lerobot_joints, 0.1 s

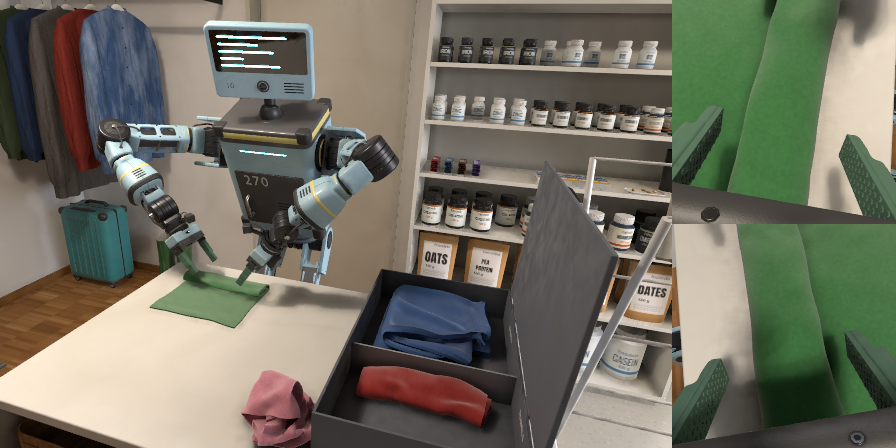R joints 126 41 -135 119 105 -15 148, 401 -85 863, 2 65 -76, 100 -3 0, 89. L joints 129 34 -137 116 113 -17 144, 410 78 864, -2 -58 -81, -100 1 1, 89. Torso joints 437. Base. Camera 1455 673 1467, -89 -28 -35, -31 95 4
{"right_j1.pos": 125.5, "right_j2.pos": 40.6, "right_j3.pos": -134.7, "right_j4.pos": 119.3, "right_j5.pos": 104.6, "right_j6.pos": -15.3, "right_j7.pos": 147.9, "right_grip.pos": 81, "left_j1.pos": 129.4, "left_j2.pos": 34.2, "left_j3.pos": -137.3, "left_j4.pos": 116.5, "left_j5.pos": 112.5, "left_j6.pos": -17.2, "left_j7.pos": 144.0, "left_grip.pos": 81, "t1.pos": 437.3, "forward.pos": 0.0, "left.pos": 0.0, "turn_left.pos": 0.0}

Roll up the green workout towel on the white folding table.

{"right_j1.pos": 123.9, "right_j2.pos": 39.9, "right_j3.pos": -135.4, "right_j4.pos": 118.3, "right_j5.pos": 103.4, "right_j6.pos": -13.9, "right_j7.pos": 148.1, "right_grip.pos": 81, "left_j1.pos": 127.7, "left_j2.pos": 33.6, "left_j3.pos": -137.5, "left_j4.pos": 115.4, "left_j5.pos": 111.9, "left_j6.pos": -16.4, "left_j7.pos": 143.7, "left_grip.pos": 81, "t1.pos": 437.3, "forward.pos": 0.0, "left.pos": 0.0, "turn_left.pos": 0.0}
